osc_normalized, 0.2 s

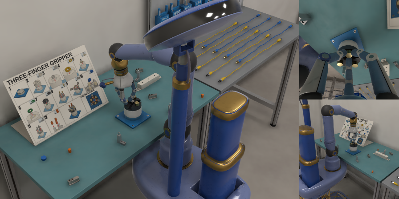R 341 20 109, -6 -9 -99, 57 -82 4, 14, tips 0 -15 147, 12 7 147, -14 7 147. Base. Camera -679 967 1170, 54 -58 -61, -73 -68 1

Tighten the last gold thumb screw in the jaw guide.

[0.001, -0.001, -0.001, -0.035, -0.055, -0.651, 1.00, 0.000, 0.000, 0.000, 0.000, 0.000, 0.000, 0.005, -0.002, -0.007, 0.000, 0.000, 0.000]
